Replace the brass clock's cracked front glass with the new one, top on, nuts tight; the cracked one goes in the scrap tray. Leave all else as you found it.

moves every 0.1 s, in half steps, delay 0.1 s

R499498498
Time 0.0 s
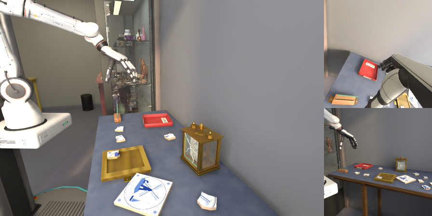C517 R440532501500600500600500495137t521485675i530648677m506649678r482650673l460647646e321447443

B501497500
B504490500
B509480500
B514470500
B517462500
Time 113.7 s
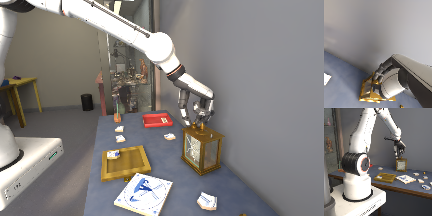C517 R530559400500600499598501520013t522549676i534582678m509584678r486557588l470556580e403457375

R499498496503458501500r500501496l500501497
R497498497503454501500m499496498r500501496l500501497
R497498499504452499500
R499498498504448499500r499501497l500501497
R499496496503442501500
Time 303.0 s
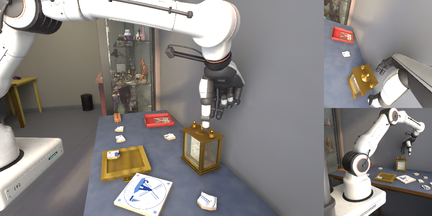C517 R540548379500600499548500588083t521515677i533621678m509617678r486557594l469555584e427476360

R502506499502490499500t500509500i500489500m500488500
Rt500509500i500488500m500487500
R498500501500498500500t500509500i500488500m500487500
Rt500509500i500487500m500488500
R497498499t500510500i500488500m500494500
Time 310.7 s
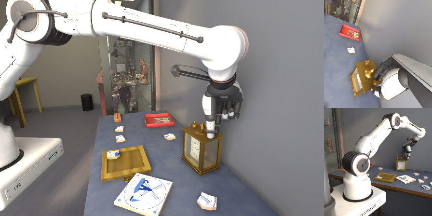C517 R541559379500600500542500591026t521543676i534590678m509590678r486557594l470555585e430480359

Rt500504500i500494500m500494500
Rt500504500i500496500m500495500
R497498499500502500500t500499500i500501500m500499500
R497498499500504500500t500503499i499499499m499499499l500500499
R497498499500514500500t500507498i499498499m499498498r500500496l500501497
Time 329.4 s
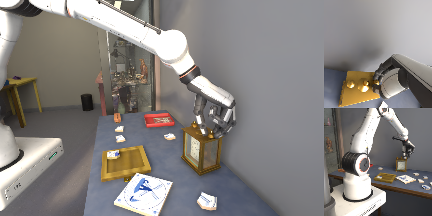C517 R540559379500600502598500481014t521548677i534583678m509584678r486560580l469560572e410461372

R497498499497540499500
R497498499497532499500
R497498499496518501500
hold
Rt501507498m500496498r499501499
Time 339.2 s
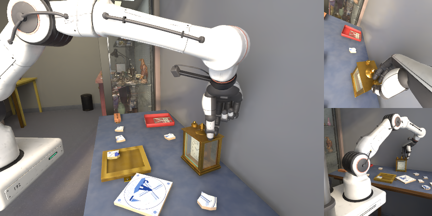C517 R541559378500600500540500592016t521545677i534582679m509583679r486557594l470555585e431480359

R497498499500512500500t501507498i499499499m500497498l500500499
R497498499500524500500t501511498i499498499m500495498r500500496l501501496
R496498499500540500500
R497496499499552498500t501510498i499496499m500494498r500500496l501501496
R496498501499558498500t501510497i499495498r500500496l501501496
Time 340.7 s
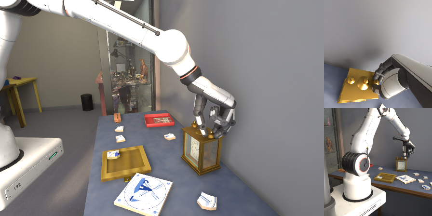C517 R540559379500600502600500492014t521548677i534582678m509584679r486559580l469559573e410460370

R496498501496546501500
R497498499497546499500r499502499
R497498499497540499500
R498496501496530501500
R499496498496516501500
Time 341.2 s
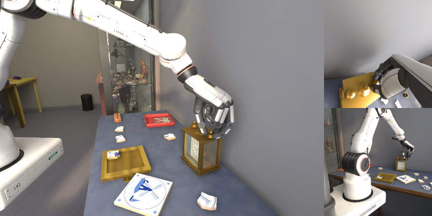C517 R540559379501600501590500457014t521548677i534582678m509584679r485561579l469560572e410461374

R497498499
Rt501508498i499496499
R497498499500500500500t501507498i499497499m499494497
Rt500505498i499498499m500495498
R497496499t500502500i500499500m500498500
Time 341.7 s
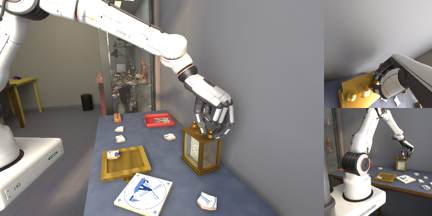C517 R540559379500600500589500453014t521548677i534582678m509583678r485561579l469560572e411462375

R497496499500496500500t500499500i500501500m500501500
R497494499500486500500t500499500i500501500m500501500
R497496499500474500500t500498500i500502500m500502500
R497496499500462500500t500498500i500502500m500502500
R497498499502454499500t500496500i500506500m500506499r500499502l500499502
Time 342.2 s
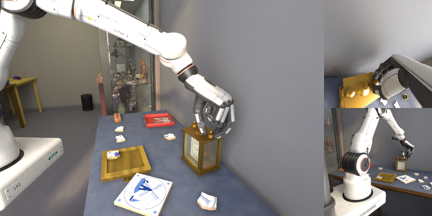C517 R540559379500600499594500467019t521546677i534584678m509586679r485561579l469560572e410461374

R497496497502452499500t500498500m500506499r500500505l500500504
R497498497502456499500m500503499r500497508l500498505
R497498497502458499500r500499504l502497508
R497498497504458501500m500499500r501496506l501498505
R497498499504456501500m500499500r500498507
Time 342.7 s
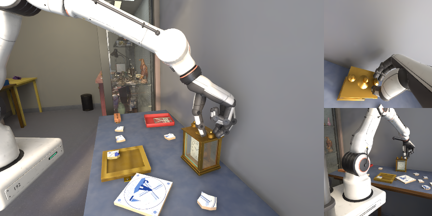C517 R540559378500600499599501513026t521543677i534590678m509591678r486558587l469557581e410461369

R499498498502458499500l500500502
R499496498502456499500r500500503l500500502
R497498499504450501500r500501501
R497498499504444501500l501499502
R497498499503440501500
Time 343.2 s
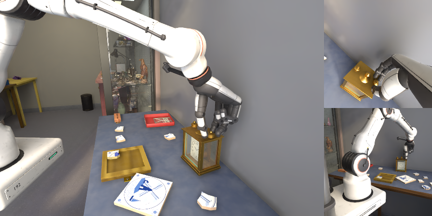C517 R540559378500600499586501551026t521543677i534590678m509590678r486557593l469557583e414464365

R497498499503436501500
R497500499504440501500
R497500499503448501500
R496500499503458501500
R496502499503472503500
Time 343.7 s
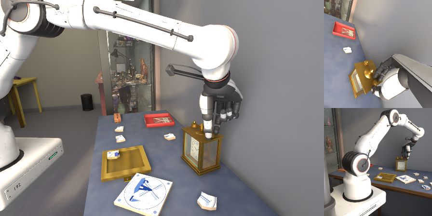C517 R540559378501600499545500589026t521543677i534590678m509590678r486557594l470556584e428477360

R497500499501484502500
hold
R496498501501500502500
hold
R497500499t500503500i499497500m500497500
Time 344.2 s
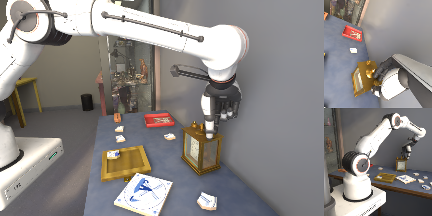C517 R540559378500600500539500592026t521543677i534590678m509590678r486557594l470556584e431480359

Rt500506500i500494500m500495500
R497498499500502500500m500495500
Rt500505500i500494500m500495500
Rt500499500i500494500m500499500
R498498501500502500500i500494500
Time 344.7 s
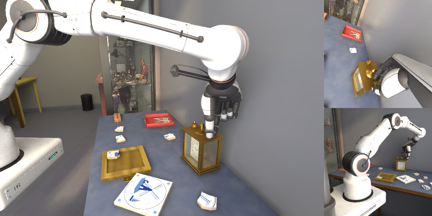C517 R540559378500600500540500592016t521547677i534583678m509586679r486557594l470556584e430480359

R498498501500504500500t500504499i500499499m500497499
R497498499500514500500t501510498i499499499m500496499r500500498l501500499
R497498499500526500500t501512497m500495498r500500496l501501496
R497498499499540498500i499497499r500500496
R498498501499552498500r500500496l501501496
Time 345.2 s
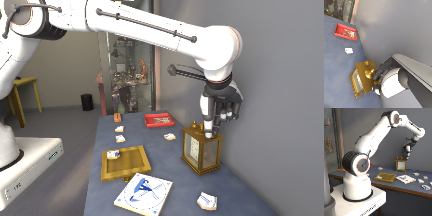C517 R540559378499600500557500582014t521549677i534582678m509585678r486557590l470557581e426474360

R498498501499560498500t501510497i499495498m500494497r500500496l501501497
R498498501499564498500t501511497r500501496l500501497
R497498499497560499500r500501496l500501497
R497498499497556499500m499494498r500501496l500501497
R497498499497552499500r500501496l500501497
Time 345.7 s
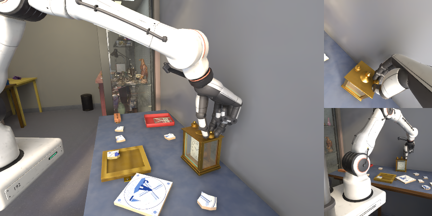C517 R540559378499600501590501544013t521549677i534581678m509585678r486558585l470558577e415465364

R497498499497546499500
R497498499497542499500r499501497l500501497
R497498499497540499500
R497498499497542499500t500510497r499502498
R497498499498542501500
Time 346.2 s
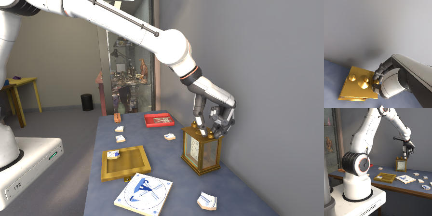C517 R540559379500600501600500503013t522550677i534582678m509585678r486559580l469560572e410461369

R497498499498542501500
R499498498498546501500
R499498498498548501500
R499498496497540499500
R499496496496528499500
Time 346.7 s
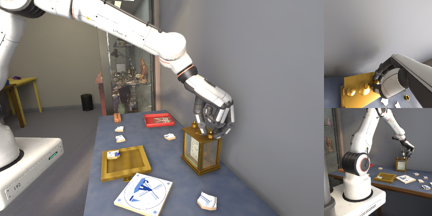C517 R540559379500600501592500462013t522549677i534581678m509585678r485560580l469560572e410461374

R499496496498514501500
hold
Rt500509498i499496499r500501499
R497498499
Rt500507498i499497499m500496498
Rt500502499i500499499m500499499r500499500
R497496499500494500500t500499500i500501500m500501500
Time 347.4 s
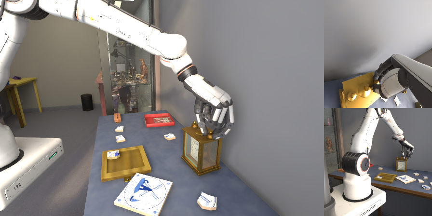C517 R540559379500600500588500453013t521549677i534581678m509585678r486561579l469560572e411462375

R497496499500484500500t500499500i500502500m500501500
R497494497500474500500t500498500i500502500m500502500
R497496499500462500500t500498500i500503500m500502500
R497496499502454499500t500495500i500506500m500505500r500499502l500499502
R497498497502454499500t500497500m500503500r500498506l501498505
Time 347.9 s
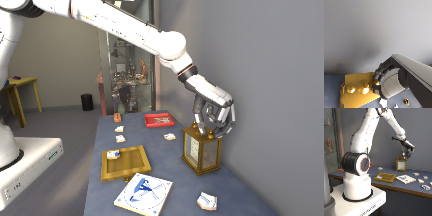C517 R540559379499600499598500480021t522545677i534586678m509589678r486560580l469559572e409460372

R497498497502456499500m500501500r500499505l501496506
R497498499502458499500r500499509l501498507
R499496498504458499500r500499507
R499496498504456499500r500499506l500500504
R497498499502456499500r500500503
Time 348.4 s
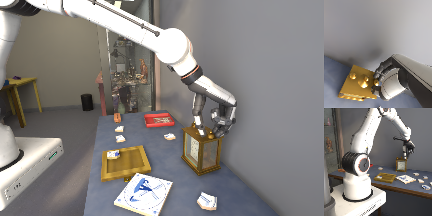C517 R540559378500600499598500521026t521543677i534589678m509590678r486557591l469556581e411461368

R497498499503454501500r500500502l501500502
R497498499504450501500r500500502l501500502
R499498498504444499500
R500496500502438499500
R499498498503436501500
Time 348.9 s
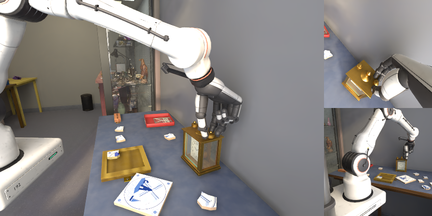C517 R540559378500600499579500561026t521543677i534589678m509590678r486557594l470556584e416465364

R497500499503442501500
R497500499503450501500
R498500501503462503500
R498500501503472503500
R497500499503486501500
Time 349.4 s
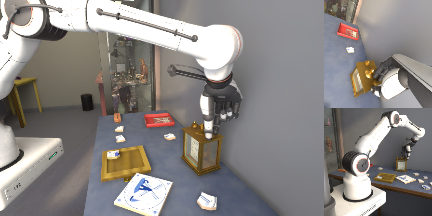C517 R540559378500600499544500590026t521543677i534589678m509590678r486557594l470556584e428477360

hold
hold
hold
Rt500504500i500497500m500496500
Rt500506500i500495500m500494500
Rm500494500
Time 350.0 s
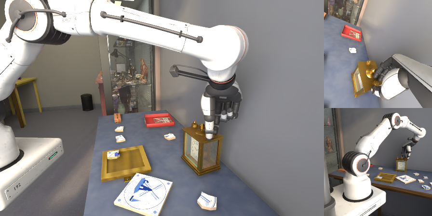C517 R540559378500600500540500592024t522544677i534589678m509589678r486557594l470556584e430479359

R498498501500502500500t500500499i499495500m500494499
Ri500495500m500499499
R498498501500504500500i500495500
R497498499500514500500i500495500
R497496499500526500500i499499500m500499500
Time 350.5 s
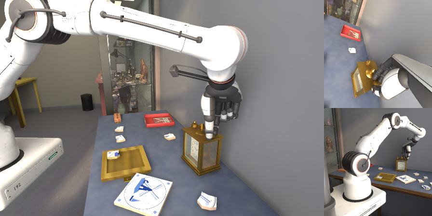C517 R540559378500600500542500591017t521545676i534581678m509584678r486557594l470556584e430479359

R497496499499540498500t500505499i499498499m500497499r500500498l500500499
R497498499499552498500t501509498i499497498m500495498r500500496l501500496
R496498499499560498500t501510498i499496498m500495498r500500496
R497498499497564499500i499495498r500500496l501501496
R497496499497560499500m500495498r500500496l501501497
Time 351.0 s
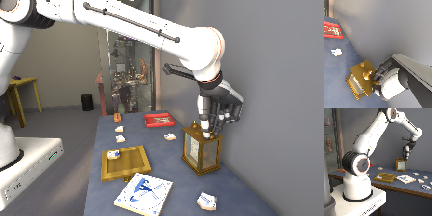C517 R540559378499600501574500567014t521547676i534581678m509584678r486557591l470556581e420468362

R497498499497554499500t501507498m500494498r500500496l501501497
R497498499497550499500r500501496l500501497
R496498499497544499500r500501496l500501497
R496498499497542499500
R497498499497542499500r499501496l500501497
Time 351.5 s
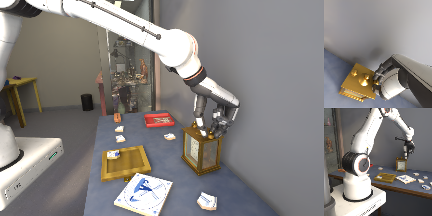C517 R540559378499600501598500518014t522548676i534581678m509584678r486558584l470558575e410461368

R497498499497542499500
R498498501498540501500
R497498499498540501500r500502498l500501499
R497498499496546501500
R496498499496546501500
